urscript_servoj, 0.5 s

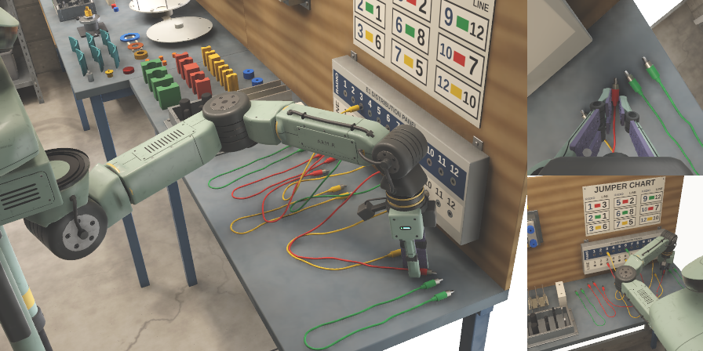R joints -15 97 85 85 -93 -89 -27, 761 -285 20, 11 -9 -99, -68 -73 -1, 11. Torso joints 607. Base. Camera 177 -955 829, 34 75 -56, 88 -46 -9
servoj([-0.2680, 1.6928, 1.4778, 1.4766, -1.6161, -1.5526, -0.4657])
rq_move(232)
set_torso([0.607])
set_base([0.000, 0.000, 0.0000])

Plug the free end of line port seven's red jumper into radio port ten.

servoj([-0.2574, 1.8348, 1.3717, 1.4001, -1.7436, -1.6811, -0.4336])
rq_move(255)
set_base([0.000, 0.000, 0.0001])
